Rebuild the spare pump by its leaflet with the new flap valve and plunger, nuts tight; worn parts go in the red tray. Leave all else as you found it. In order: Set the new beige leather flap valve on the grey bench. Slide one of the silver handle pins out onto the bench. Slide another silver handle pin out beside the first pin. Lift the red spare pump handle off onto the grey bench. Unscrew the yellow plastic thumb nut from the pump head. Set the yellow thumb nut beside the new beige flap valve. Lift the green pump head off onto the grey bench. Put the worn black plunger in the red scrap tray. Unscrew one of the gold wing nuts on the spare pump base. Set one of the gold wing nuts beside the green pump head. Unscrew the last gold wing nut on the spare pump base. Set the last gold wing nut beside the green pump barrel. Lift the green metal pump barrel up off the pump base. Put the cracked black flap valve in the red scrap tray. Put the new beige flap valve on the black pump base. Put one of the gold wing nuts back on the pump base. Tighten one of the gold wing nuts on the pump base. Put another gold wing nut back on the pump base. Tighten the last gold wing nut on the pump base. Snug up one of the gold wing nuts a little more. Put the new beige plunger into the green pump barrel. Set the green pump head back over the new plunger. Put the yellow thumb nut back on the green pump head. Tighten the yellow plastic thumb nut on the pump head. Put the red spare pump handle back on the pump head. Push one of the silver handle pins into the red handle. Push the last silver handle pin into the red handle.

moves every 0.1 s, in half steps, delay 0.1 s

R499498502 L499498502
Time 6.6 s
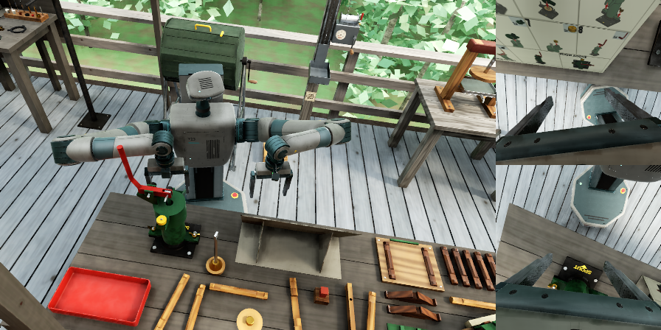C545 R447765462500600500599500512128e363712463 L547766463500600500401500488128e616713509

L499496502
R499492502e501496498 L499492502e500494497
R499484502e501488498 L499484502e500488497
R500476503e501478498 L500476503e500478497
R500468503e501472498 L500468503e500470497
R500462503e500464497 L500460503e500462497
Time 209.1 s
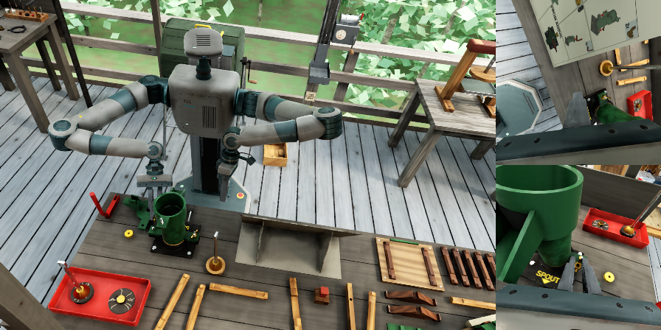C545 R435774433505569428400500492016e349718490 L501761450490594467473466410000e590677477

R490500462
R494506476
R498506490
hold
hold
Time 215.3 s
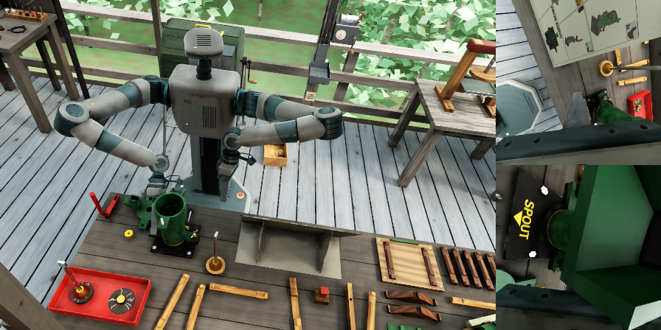C545 R435778420499564423499423436000e363694485 L501761450490594467473466410000e590677477

R461500545e462498525
R485500563e481502513
R503502569e496504502
R530504557e523504483
R551504539e546504468
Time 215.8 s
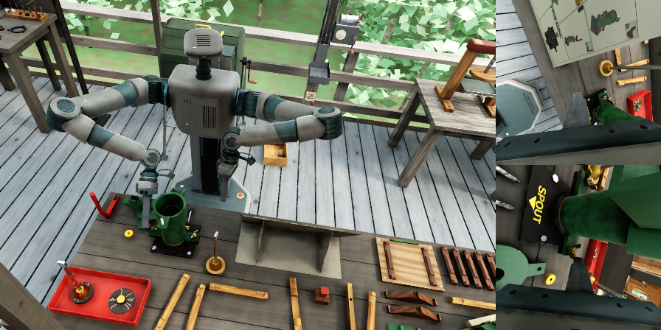C545 R428777428499564423499423436000e355693490 L501761450490594467473466410000e590677477

R563500515e563502462
R565498498
R551498475
R530498462
R512500468
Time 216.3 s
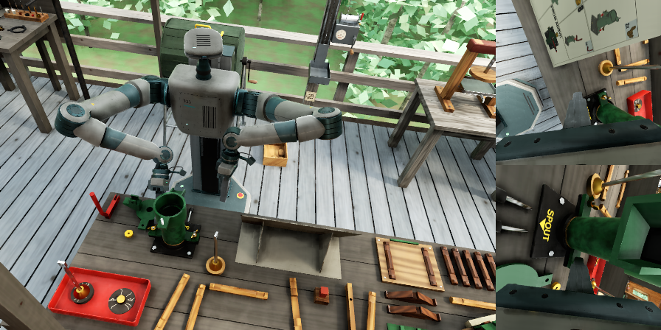C545 R439778431498564423499423436000e366693483 L501761450490594467473466410000e590677477

hold
R501498490
hold
hold
R499500467
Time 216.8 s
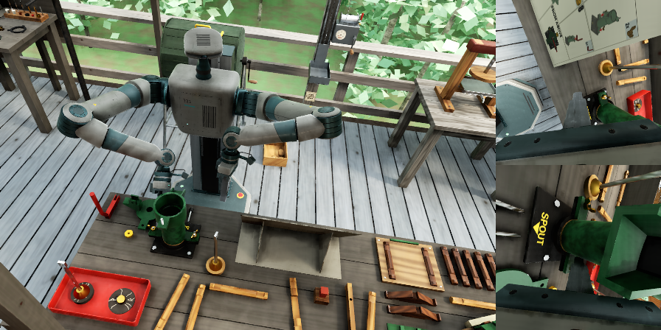C545 R440778428498565424499424435000e367694482 L501761450490594467473465410000e590677477

R492500448e496500502
R479500445
R461500463
R444498488
R434498503
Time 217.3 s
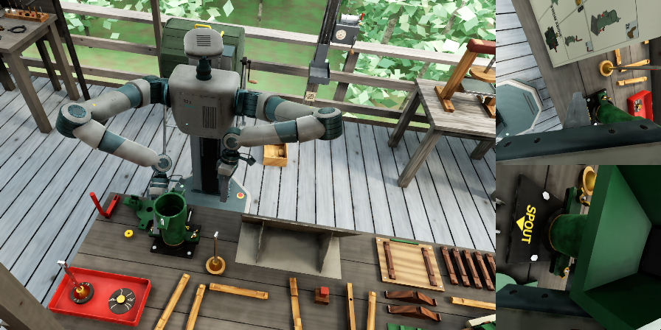C545 R438778420499564424499423436000e365694483 L501761449490594467473466410000e590678477

R441498523
R458500543e459498526
R482500561e480498514
R499500568e497498503 L500498503
R524504561e520504486
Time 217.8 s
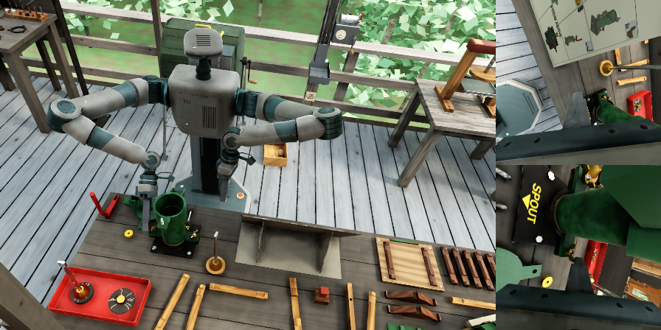C545 R427778425499564423499423436000e355694489 L501761450490594467473466410000e590677477

R547504543e541504472
R562500520e563504462
R565500501e561500463
R552496479
R534498461
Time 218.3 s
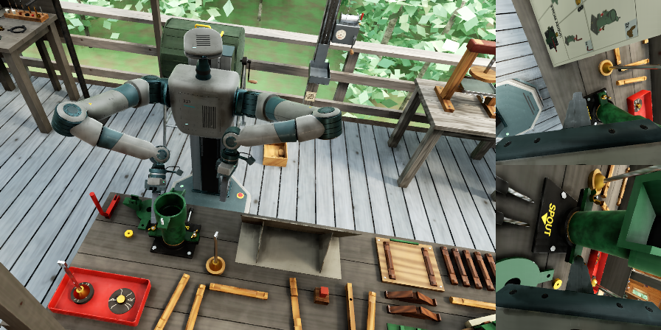C545 R436778432498564423499423436000e363694484 L500761450490594467473466410000e590677477

R515500447
R499500441
R482500447
R463500457e467502516
R445500484e454498526
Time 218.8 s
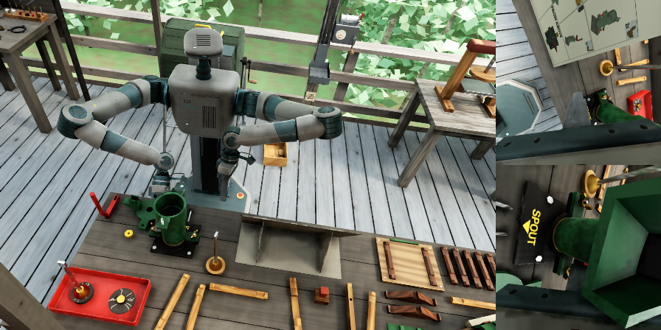C545 R439778422498565424499424435000e367694482 L501761450490594467473465410000e590677477

R435500499
R439498521
R452500540
R476500558
R495502567e492500506
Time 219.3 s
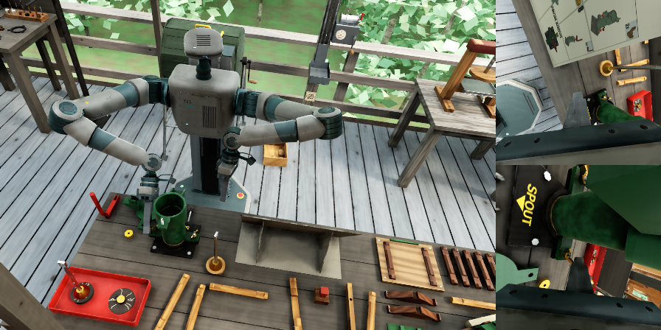C545 R428778422499564423499423436000e356694489 L501761450490594467473466410000e590677477

R521502561
R543504548
R561500524
R567500505
R557496480e553500469
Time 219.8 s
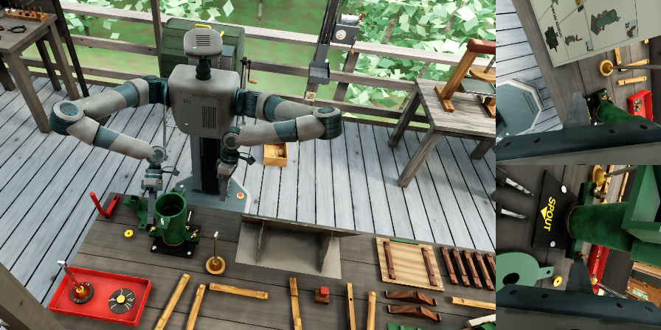C545 R432779433498564424499423436000e359695486 L500761450490594467473466410000e590677477

R537498463e535498480
R516498448e519500490
R501500440e505502497
R483500446
R467502456
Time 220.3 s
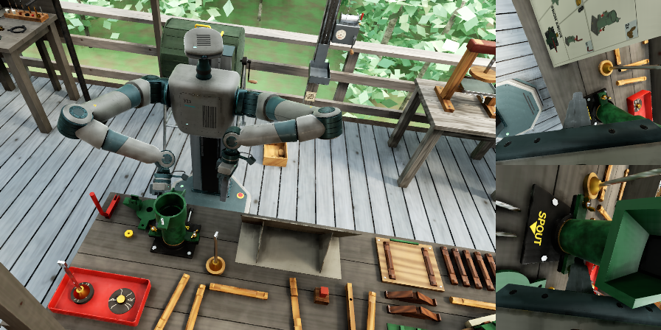C545 R440778425498565424499424435000e367694482 L501761450490594467473465410000e590677477

R447500478
R436500497
R438498520
R450500539e454498529
R471500557e469498521
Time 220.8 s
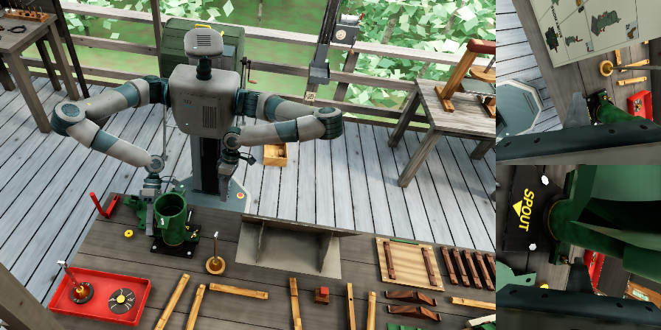C545 R431779420499564423499423436000e358695487 L501761450490594467473465410000e590677477

R490500566e486498509
R504502562e500502500
R511504552
R509500529
hold
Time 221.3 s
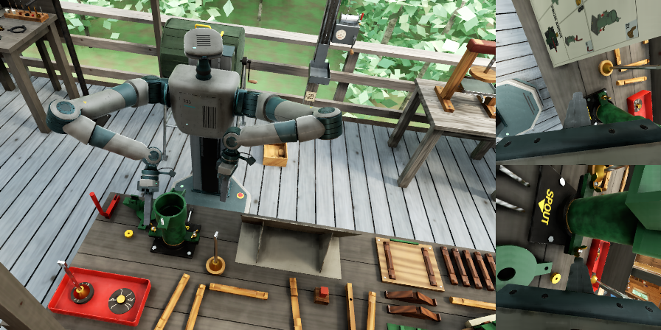C545 R428779432499564423499423436000e355695489 L501761450490594467473466410000e590677477

R503498505
hold
hold
R506498502
R510498504
R515498505
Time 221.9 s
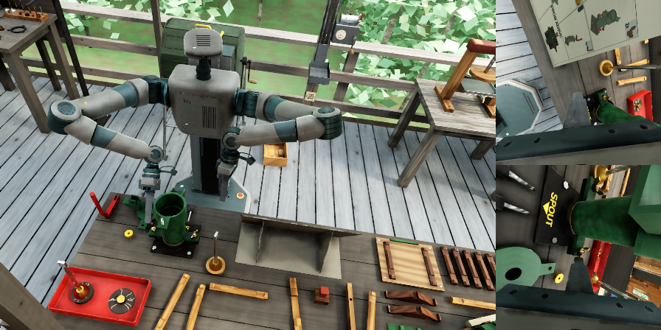C545 R428779433498564423499423436000e356695489 L501761450490594467473466410000e590677477

R517498504
R520498501
R520498499
R520498496
R518496494
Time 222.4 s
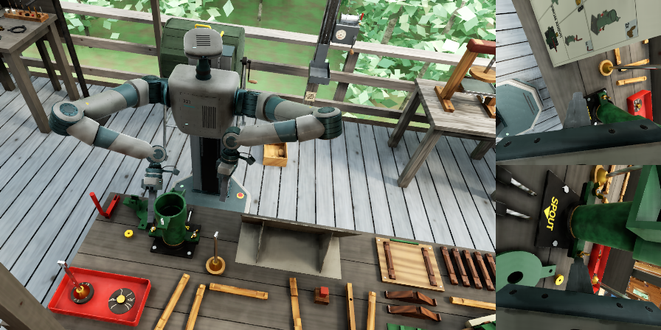C545 R431779434498565424499424435000e358695487 L500761450490594467473466410000e590677477

R518496492
R519498490
R519498490
R520496489
R520496486
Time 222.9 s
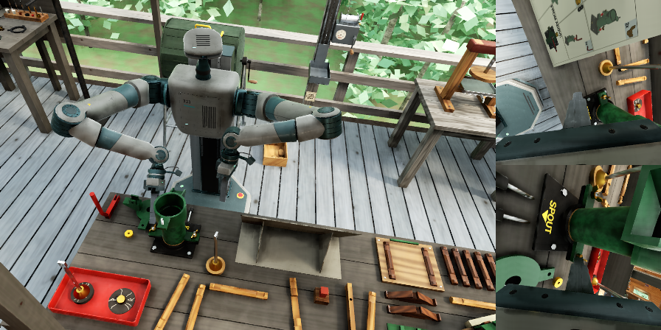C545 R433779433497565424499424435000e361695486 L500761450490594467473466410000e590677477

R522496484
R521496481
R524498478e512500492
R525498477
R527498475
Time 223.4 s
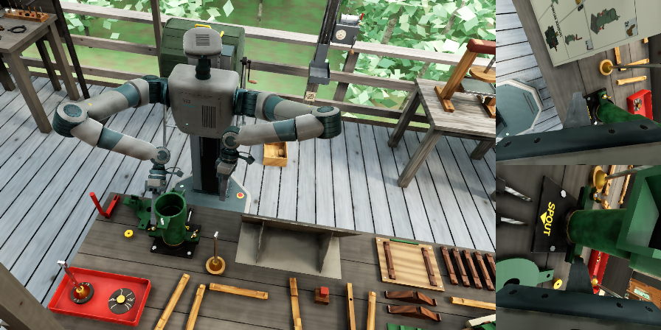C545 R434779432496565425499424435000e363695485 L500760450490594467473465410000e590677477

R504500498500500500500
R502498501498498499500
hold
R504500501
hold
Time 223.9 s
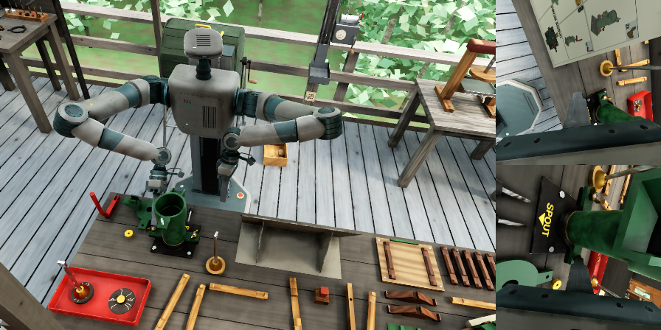C545 R435779431496566425498425434000e363694484 L501761450490594467473466410000e590677477

hold
R503488505497496497500 L489500488493500502500
R498476511 L475504471485500505500
R490456521 L454506449472500508500
R487440531e476454527 L437508432462500510500
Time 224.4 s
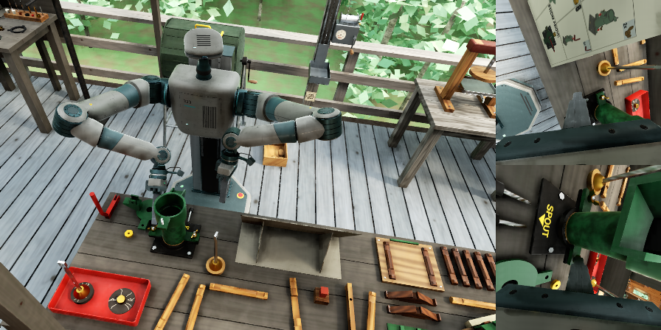C545 R435778432498565424499424435000e362694485 L499761448489593464473462411000e589678476

R486424544e475440534 L422510413453500515500
R485414551501500498500e473432543 L415514402446500517500
R487398539501500496500e467424556 L422520401449500516500
R494382519504498493540e466418566 L435526410456500514500
R504372498506498487540e464420572 L457534418470500511500
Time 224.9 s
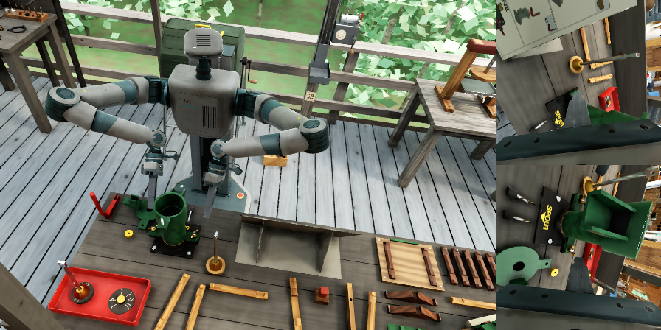C545 R432762440499565424498424436000e356682493 L484764429481575436478434428000e576686465

R515368486509498481540e465432571 L474542430482500506500
R528372477512498471516e469450563 L488548447
R543378469517498462500e475468547 L493550465496502502500
R565394459525496450500e487490521 L499546483
R589412450531496442500 L500538494
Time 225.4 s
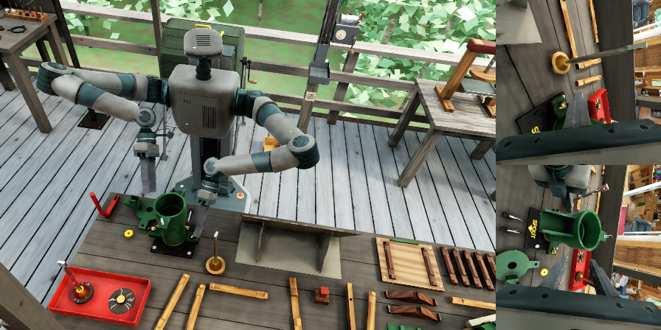C545 R436734437511569429487430430056e349667508 L477774415478565427481424438000e570697459

R608442443538496438500 L500522500
R618468438541496438500
R623492435543496442500
R623508435542496449500e563576409
R621518433538496456500e577576408
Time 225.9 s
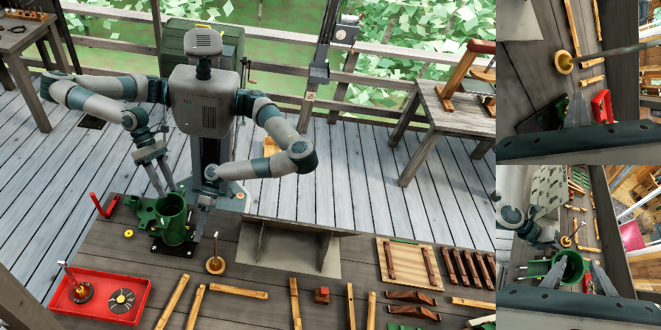C545 R458722424545575451465464413056e354674499 L477779414477564427481423439000e570702458

R619522433534498464500
R613520431526498473500
R606516430519498482500
R588516439509500489500
R568518453 L500498503
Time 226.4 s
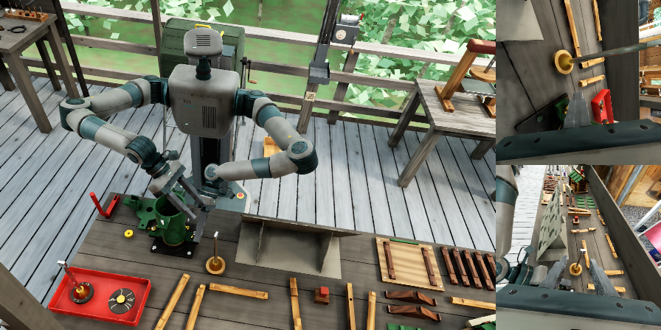C545 R483725409565571471462497408056e373688481 L477779414477564427481423439000e570702458

R542524473
R523526488500500500500
R508520497
hold
hold
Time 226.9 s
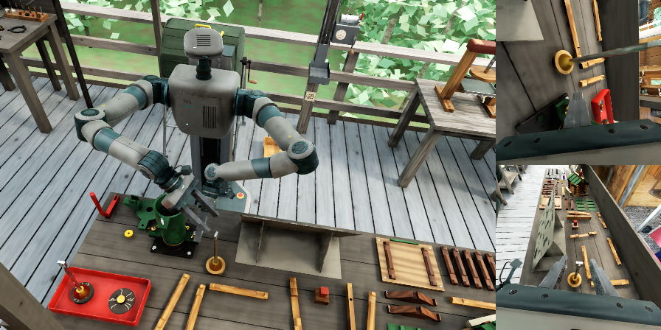C545 R493730402566570473462500408056e384692476 L477779414477564427481423439000e570702458

hold
hold
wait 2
R496498505
L497498503
R496498505
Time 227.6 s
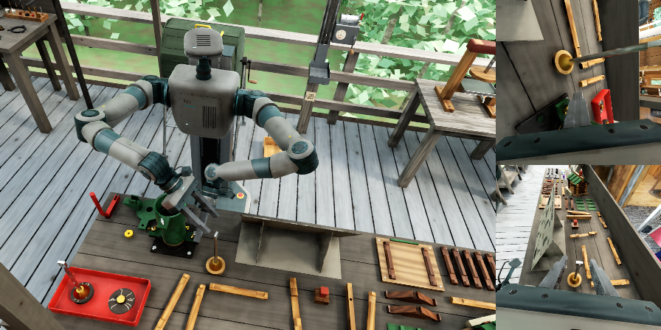C545 R493730402566570472462500408056e384693476 L477779414477564427481423439000e570702458

hold
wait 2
L496498502
L492498501
L487498502
L485498503
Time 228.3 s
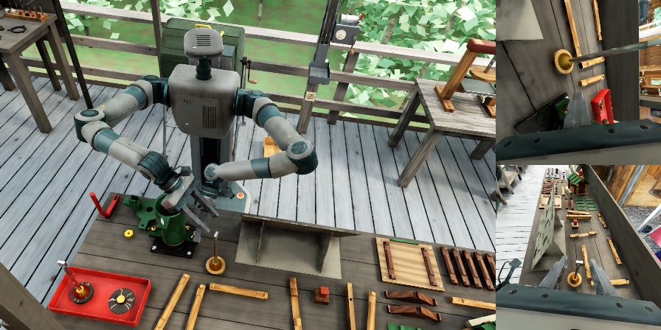C545 R493730402566570472462500408056e384693476 L477779414477564427481423439000e569702458

L485498505
L486498507
L488498508
L488498511
L485498514500500500500
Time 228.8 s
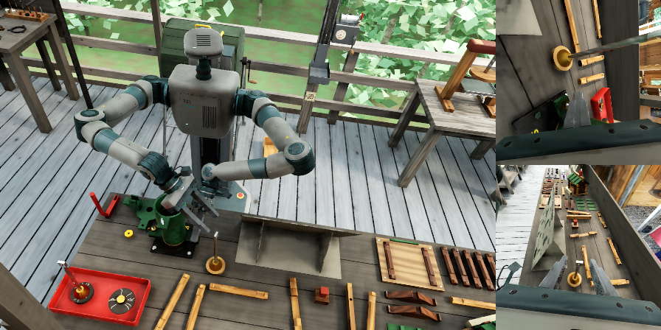C545 R493730402566570472462500408056e384693476 L474779414478564427482423439000e567702457

L484498518
L482498521e483496496
L482498524
L481498528
L480498533
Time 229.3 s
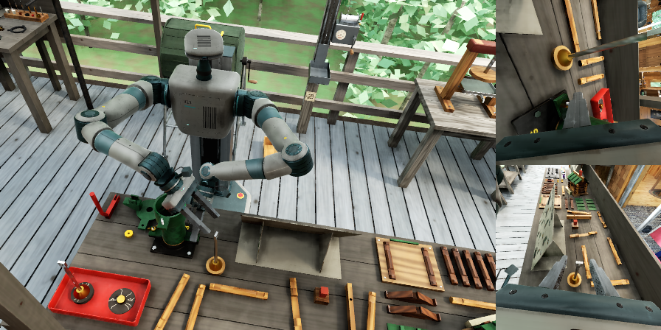C545 R493731401566570472462500408056e384693476 L474779414479563425482423439000e564701456

L478498534
L479500537
L482504532
L480502535
L497496503500500500500
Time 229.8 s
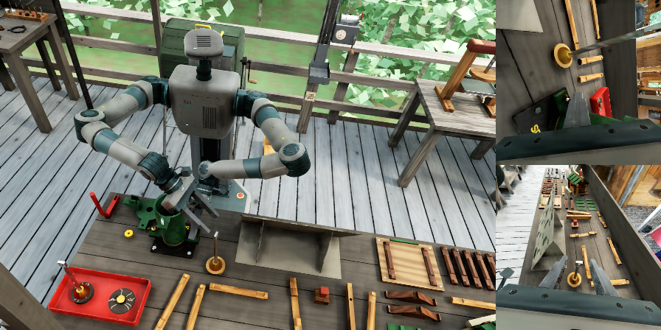C545 R493730401566570472462500408056e384693476 L472778416480562424483422440000e562702455

hold
hold
hold
hold
hold
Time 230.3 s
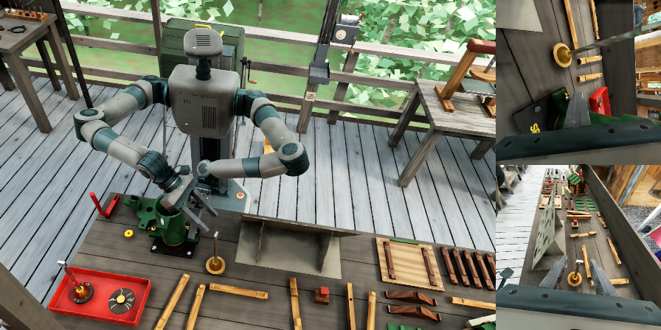C545 R492730402566570472461500408056e384693476 L472778416480562424483421441000e562702455

R503512497500498500500 L504492498
R507528492500496500500 L508478494
R513544488502494501500 L514456502
R517550486502494501500 L518440519e522456517
R519550490 L527432545500502497500e528446522
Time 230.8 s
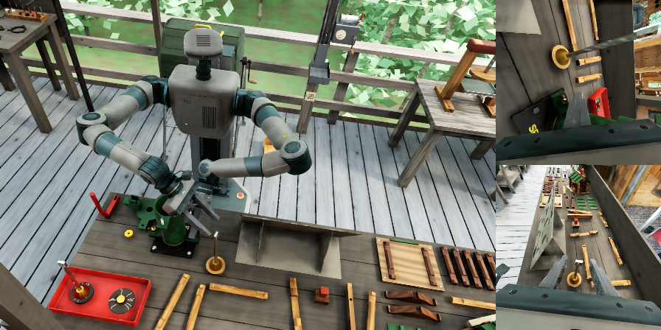C545 R494734400567570474463500407056e386696475 L473775416480562425483422440000e564700456

R515546495499496502500 L531436564501506493540e529442525
R511534496 L535450573507516480500e528438529
R508526499499500502460 L535464570512526465500e522426532
R506514500500500500460 L537480567516540451500e521418540
R502506501500500500460 L539490568519550442500e516414543
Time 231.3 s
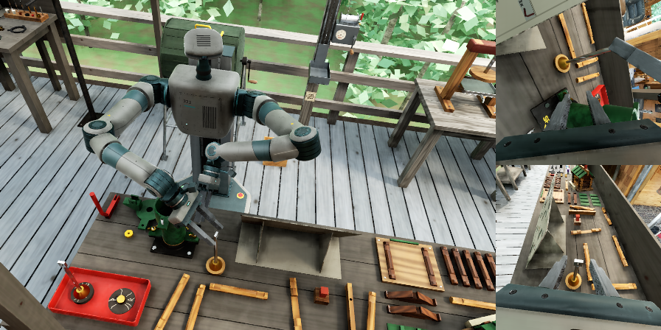C545 R497744398566571476466500406053e390702472 L480763427480566428470426440040e570686462

R499498502500500500478 L542496571523560437500
L542500571525564437500
L543504572527568441500
L545508571529572446500
L543508569529572451500
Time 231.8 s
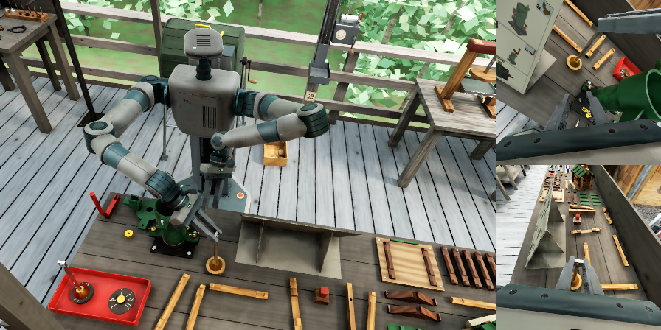C545 R498745398566571476466500406021e390702472 L489762442486584448420459456040e574669472

L541508565530570457500e517476526
L535506560527564465500e516486519
L530504550524556473500e515494513
L523502541520544480500
L516500530515532486500
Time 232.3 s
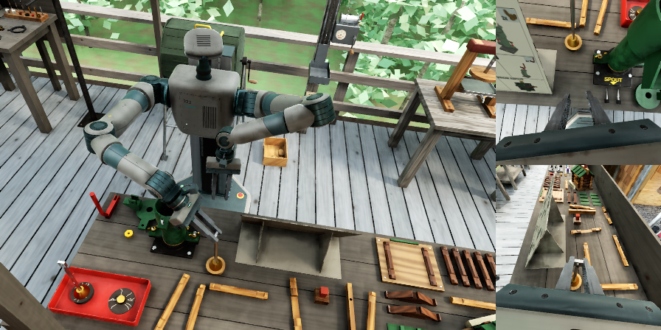C545 R498745398566571476466500406021e390702472 L498764456493596471400492498040e579664478

L510498522509522489500
L508498515507514492500
L503498508504508495500
hold
hold
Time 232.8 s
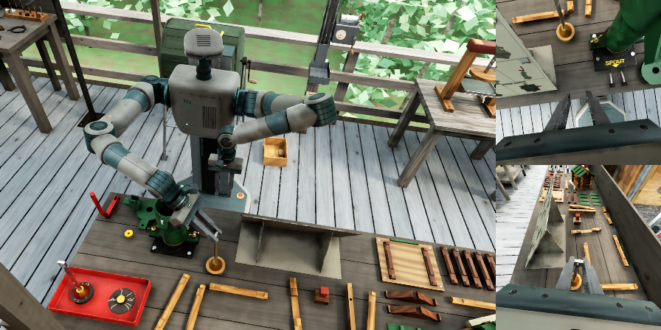C545 R498745398566571476466500406021e390702472 L501764460496598480401500515040e581664478

hold
hold
hold
R500498503 L500500503
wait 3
R499476502
R499452502
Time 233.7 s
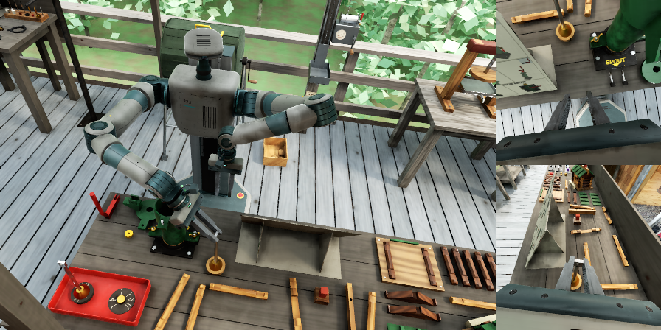C545 R498745398566571476466500406021e391702472 L501764460497598480401500516040e581665478

R500422503
R498406506 L499496504
R495394512
R490386515
R486376519
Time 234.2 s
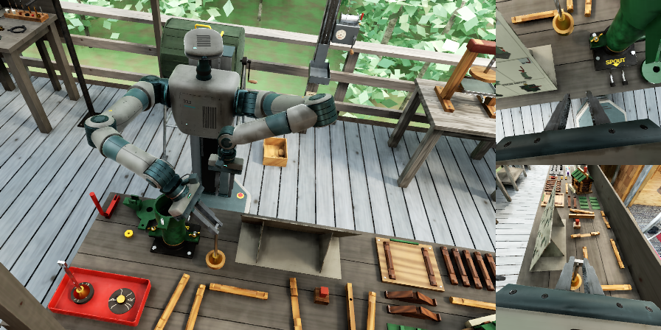C545 R498730398566572477466500406021e393695473 L501764460497598480401500516040e581665478

R482366524497504497500
R475362526497512497500
R471364528497524497500
R464372527498538499500e478402550
R456380526498550499500e476392561
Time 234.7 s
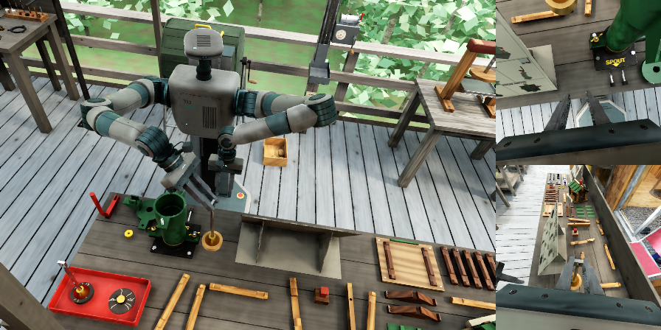C545 R494703403565571472460500408021e391679479 L501764460497598480401500516040e581665478

R454396526498556499500e481392568
R452412525498560499500
R451428523498560499500
R448440524500562500500
R445448524500562500500
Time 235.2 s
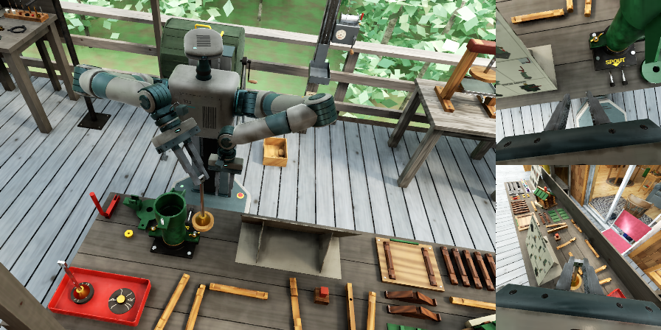C545 R485682407548571448427500432021e387656494 L501764460497598480401500516040e581665479

R444454528500562500500
R441460531497562500500
R436466534497562500500
R428472541500562500500
R424478545500560500500e528446559
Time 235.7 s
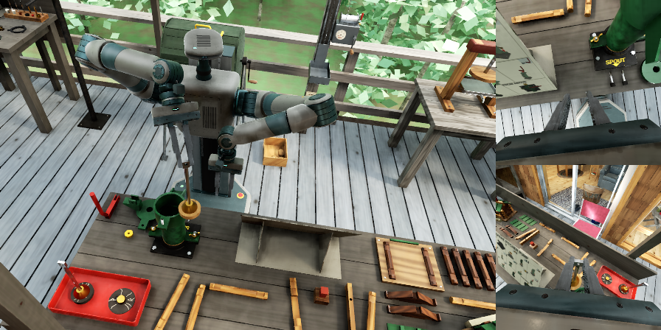C545 R472673413520570432404500472021e391639509 L501764460497598480401500516040e581665479

R423484549500554500500e520454557
R425492549497546500500
R441506541500534500500
R457520529500522500500
R476530516
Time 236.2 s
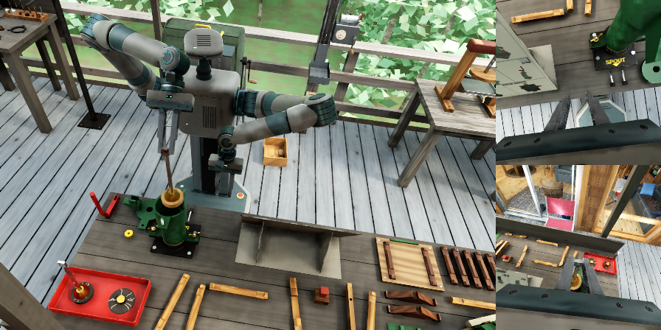C545 R457671422493570429401500510021e394629521 L501764460497598480401500516040e581665478

R491530508500504500500
R498518506
hold
hold
R499496504
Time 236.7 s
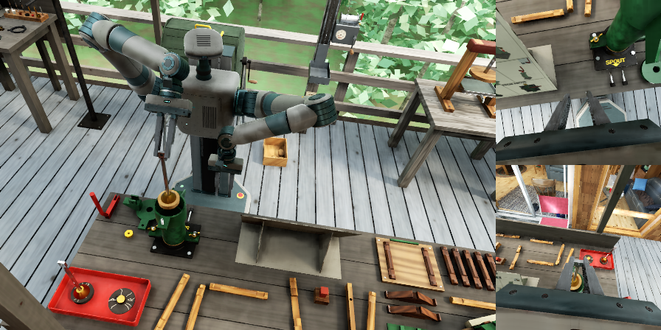C545 R454677423489571430401500515021e393629522 L501764460497598480401500516040e581665478

hold
R497500503
R497510503
R496522505500502500500
R496538505
R497546503
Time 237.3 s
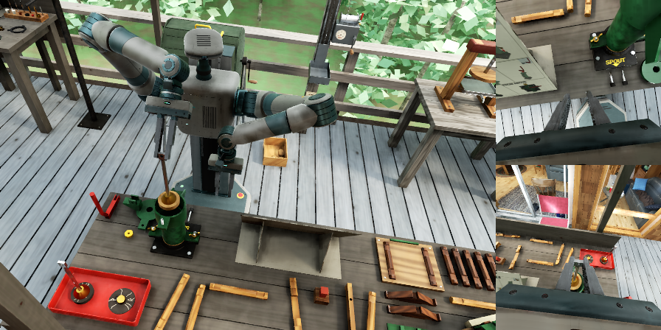C545 R454679424489571430401500515021e392629521 L501764460497598480401500516040e581665478

R497550503
R497546503e502506489
R498536506
R499526507
R498512506
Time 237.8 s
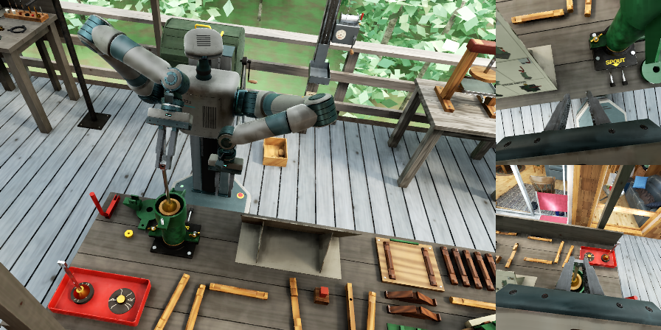C545 R454689423489571430401500516021e392631519 L501764460497598480401500516040e581665478

R499504504
hold
hold
hold
R499498504
R497502503
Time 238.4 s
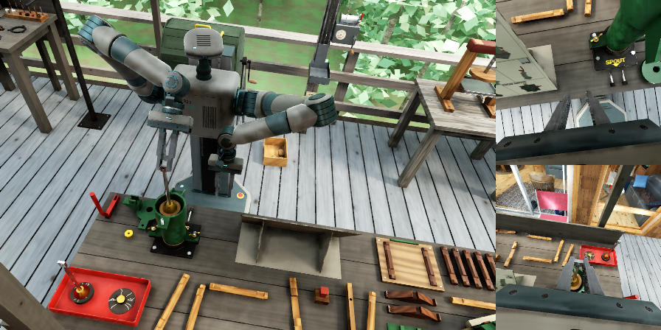C545 R454692424489571430401500516021e392631519 L501764460497598480401500516040e581665478

R497508503
R497510503
R499510504
R499510504
R499510504
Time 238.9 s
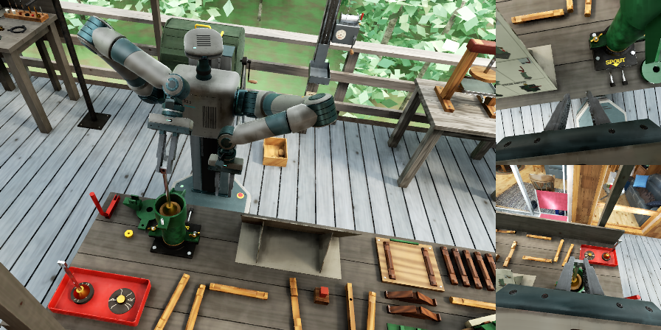C545 R454694423489571430401500516021e392631518 L501764460497598480401500516040e581665478

R499510504
R499510504
R499510504
R497510503
R497510503
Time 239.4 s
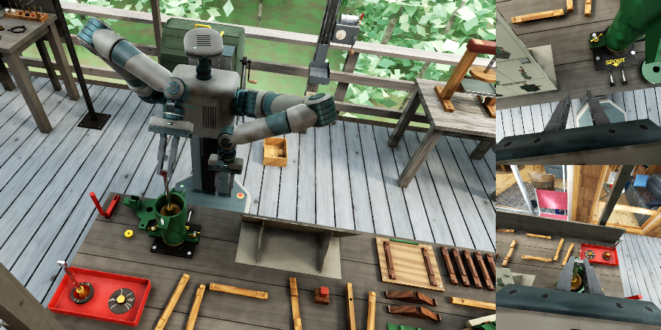C545 R454697424489571430401500516021e392632517 L501764460497598480401500516040e581665478

R497510503
R499510504
R499508504
hold
hold
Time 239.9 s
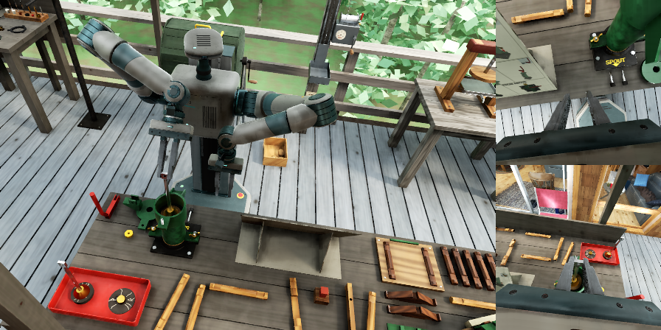C545 R454700424489571430401500516021e392633517 L501764460497598480401500516040e581665478

hold
R499514504
R499532504
R499552504
R497558503e508514478
R499560504e511514478
